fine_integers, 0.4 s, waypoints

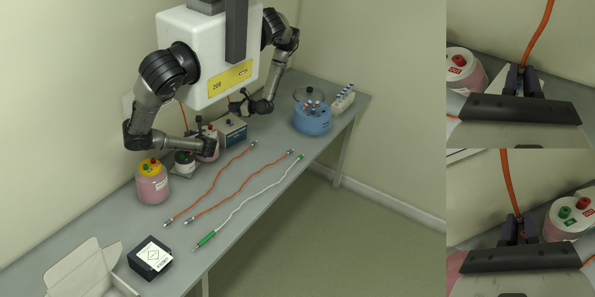R -236 86 1000, -92 25 -29, 26 96 0, 15. L -247 380 1009, -92 -28 -29, -29 96 0, 15. Base. Camera 863 -844 2086, -54 56 -63, 72 69 1
-23557,8605,99959,-2503,-18522,-1826,1526,-24736,37953,100884,2710,-18525,2052,1512,0,0,0

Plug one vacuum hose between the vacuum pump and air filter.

-24982,8970,96345,-2300,-18224,-1788,0,-26214,37494,97746,2553,-18196,1906,17,8,9,1
